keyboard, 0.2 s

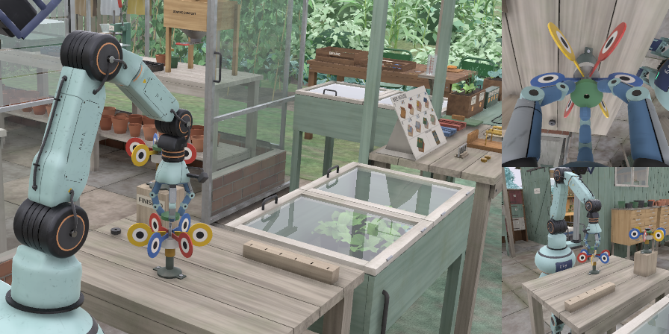R -178 675 1761, 0 100 0, -81 0 -59, 41, tips 0 -25 146, 24 15 146, -28 16 146. Base. Camera 852, 1 29 96, 100 -5 0

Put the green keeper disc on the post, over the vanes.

> f9 x15
